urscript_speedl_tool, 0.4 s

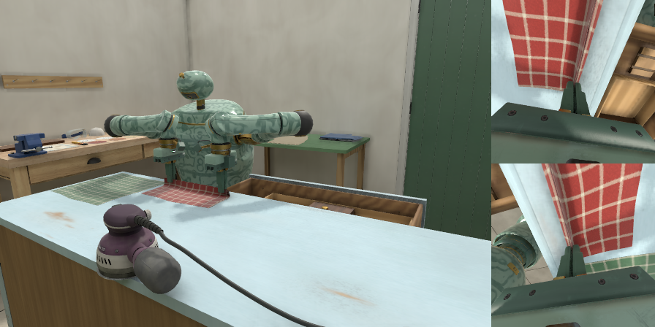R -285 321 1176, 0 100 0, -56 0 -83, 2. L -85 321 1039, 0 100 1, 58 0 82, 2. Base. Camera 486, -1 22 97, 100 2 0

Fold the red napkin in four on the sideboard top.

speedl(in_tool([-0.001, -0.003, 0.004, 0.00, 0.00, 0.00]), a=5) # right
rq_move(247) # right
speedl(in_tool([0.000, 0.002, 0.007, 0.00, 0.00, 0.00]), a=5) # left
rq_move(254) # left
set_base([0.000, 0.000, 0.000])
